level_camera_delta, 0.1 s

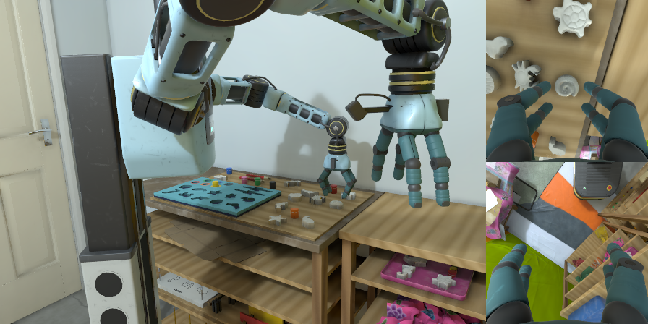R 236 165 535, 0 100 0, -4 0 100, 112, tips 19 -66 131, 19 66 131, -19 66 131, -19 -66 131. L 299 389 1203, 0 100 0, 85 0 -52, 46, tips 19 31 131, 19 -31 131, -19 -31 131, -19 31 131. Base. Camera 452, -1 22 98, 100 4 0

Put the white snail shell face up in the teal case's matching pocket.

R500500500i500500500m500500500r500500500 L500503500500500500499i500500500m500500500r500500500 B500500500
